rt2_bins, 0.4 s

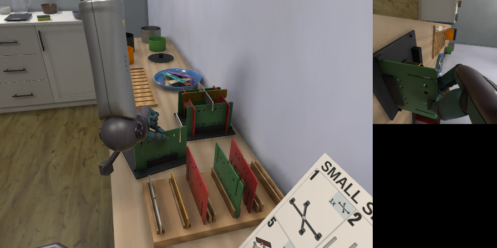R 513 -8 108, 75 24 -61, -28 96 3, 0, tips 15 38 124, 24 54 126, 6 53 126, -10 43 56, -22 42 51. Camera 365 -628 553, 28 79 -54, 95 -32 3

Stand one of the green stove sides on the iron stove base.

0 128 128 128 128 128 128 213 128 122 128 128 135 128 128 136 128 128 126 132 127 128 130
